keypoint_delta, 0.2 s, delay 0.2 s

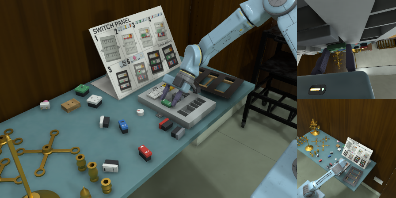R 90 606 858, -45 76 -46, 73 2 -69, 43. Camera 1475, 0 57 82, 100 0 0

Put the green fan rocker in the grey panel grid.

R497507501512504491497501506
